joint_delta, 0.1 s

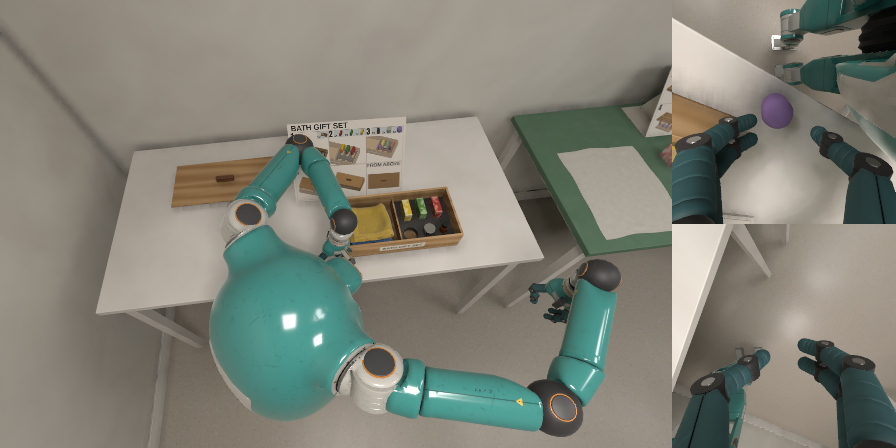R joints 80 74 -61 76 -87 94 -70, 529 -411 176, 1 1 -100, 0 -100 -1, 30, tips 0 -24 145, 12 23 147, -12 23 147. L joints 80 47 -72 142 -89 93 -77, 203 111 90, -19 8 -98, -97 12 19, 58, tips 0 38 145, 12 -37 146, -12 -37 146. Torso joints 476. Base. Camera -65 -248 1101, 32 39 -86, 75 -66 -2

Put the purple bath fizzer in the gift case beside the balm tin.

R500500500500500500500501t500500500i500500500m500500500 L484488475503454500495501t500500500i500500500m500500500 B500500500
